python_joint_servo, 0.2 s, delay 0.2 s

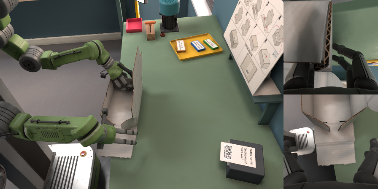R joints 12 -28 79 47 73 -123 44, 474 -155 872, 8 49 -87, 99 -16 0, 126, tips 19 -99 128, 18 100 130, -18 98 131, -18 -99 131. L joints -4 -31 54 81 26 -81 -73, 545 153 858, 58 -9 -81, 16 99 0, 6, tips 18 9 141, 18 -12 141, -18 -10 143, -18 10 142. Torso joints 721. Base. Camera 653 -667 1633, -5 69 -72, 100 -1 -8
right.servo_j([0.216, -0.494, 1.386, 0.827, 1.271, -2.140, 0.769])
right.gripper.move(0.126)
right.move_thumb(0.019, -0.099, 0.128)
right.move_index(0.018, 0.100, 0.130)
right.move_middle(-0.018, 0.098, 0.131)
right.move_ring(-0.018, -0.099, 0.131)
left.servo_j([-0.064, -0.535, 0.942, 1.411, 0.462, -1.409, -1.270])
left.gripper.move(0.006)
left.move_thumb(0.018, 0.009, 0.141)
left.move_index(0.018, -0.012, 0.141)
left.move_middle(-0.018, -0.010, 0.143)
left.move_ring(-0.018, 0.010, 0.142)
torso.move(0.721)
base.move(0.000, 0.000, 0.000)

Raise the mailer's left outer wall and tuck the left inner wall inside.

right.servo_j([0.110, -0.477, 1.391, 0.857, 1.084, -2.142, 0.817])
right.move_thumb(0.019, -0.083, 0.141)
right.move_index(0.018, 0.088, 0.138)
right.move_middle(-0.018, 0.084, 0.141)
right.move_ring(-0.018, -0.084, 0.140)
left.servo_j([-0.062, -0.533, 0.934, 1.408, 0.461, -1.398, -1.277])
left.gripper.move(0.016)
left.move_thumb(0.018, 0.014, 0.144)
left.move_index(0.018, -0.019, 0.144)
left.move_middle(-0.018, -0.001, 0.139)
left.move_ring(-0.018, 0.006, 0.141)
